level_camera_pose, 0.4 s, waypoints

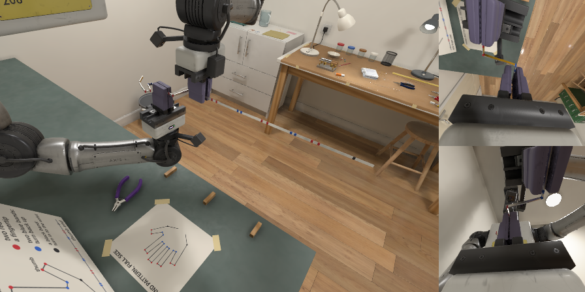R -102 265 488, 0 -100 0, 65 0 76, 0. L -19 262 479, 0 100 0, 59 0 81, 7. Camera 632, 6 65 76, 100 -9 0
R474566372500400500565500576000 L495566370500600500559500581007

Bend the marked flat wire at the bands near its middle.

R475566372500400500565500576000 L497565369500600500559500581008
